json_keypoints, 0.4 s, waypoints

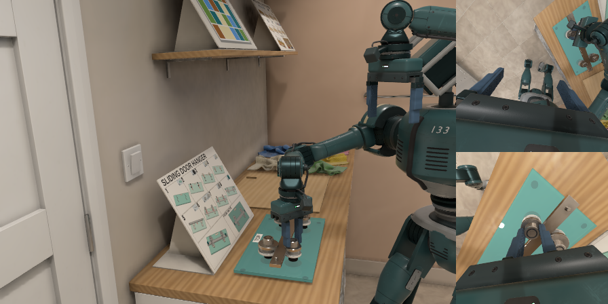R 526 -53 76, 0 1 -100, 99 13 0, 29. L 390 148 434, 0 0 -100, 0 -100 0, 110. Base. Camera 1065 803 570, -38 -90 -23, -92 40 -5
{"right": {"points": [526.4, -54.4, 196.2, 501.9, -55.8, 76.1, 550.9, -49.5, 76.2]}, "left": {"points": [389.8, 148.4, 553.8, 389.9, 83.3, 433.9, 389.7, 213.3, 433.7]}, "base": [0.0, 0.0, 0.000]}

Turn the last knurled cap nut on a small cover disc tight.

{"right": {"points": [526.1, -55.6, 197.2, 494.6, -61.7, 77.1, 557.0, -45.4, 77.2]}, "left": {"points": [389.2, 148.1, 554.1, 389.3, 83.0, 434.2, 389.2, 213.0, 434.1]}, "base": [0.0, -0.1, 0.000]}
